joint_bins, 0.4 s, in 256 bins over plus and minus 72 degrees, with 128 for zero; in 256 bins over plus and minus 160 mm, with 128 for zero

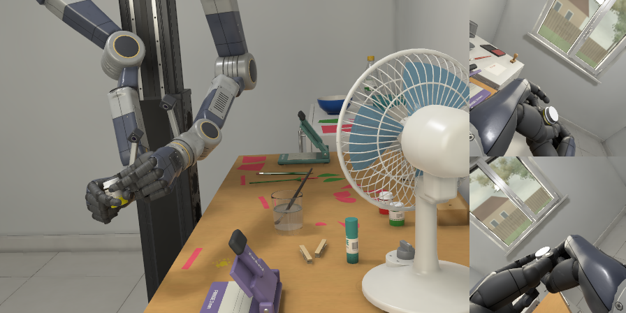R joints -79 40 125 30 128 -64 -115, 486 89 165, 79 60 -7, 61 -78 14, 0, tips 28 36 121, 17 52 122, 7 46 60, -10 43 56, -22 42 51. L joints -21 -14 12 78 138 -20 -65, 472 76 195, 48 -83 -30, -88 -47 -10, 29, tips 15 -16 124, 15 -77 125, 6 -43 74, -10 -39 70, -21 -39 60. Torso joints 757. Camera 1439 460 462, -96 -16 -22, -15 99 -8

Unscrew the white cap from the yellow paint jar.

128 128 128 128 128 128 128 0 126 123 133 127 132 132 128 128 128 128 128 128 128 128 128 124 125 131 134 124 131 134 78 128 128 128 128 128 128 128 128 128 128 128 126 128 128 128 128
